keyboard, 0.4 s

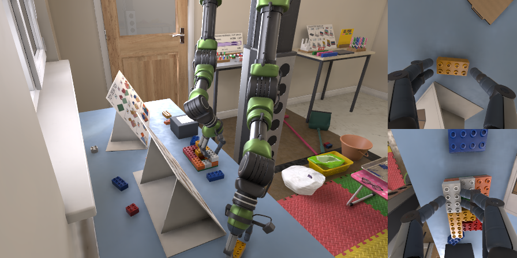R 81 605 919, 2 100 1, -91 2 -42, 26, tips 0 -21 144, 12 22 146, -12 22 146. L 124 627 482, 0 100 1, -55 1 -84, 70, tips 0 43 145, 12 -44 146, -12 -44 147. Base. Camera 660, 0 47 88, 100 -1 0

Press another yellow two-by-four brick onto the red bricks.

R> f16 w1 x15 L> f1 x14 thumb 0 -7 0 index 0 7 0 middle 0 7 0
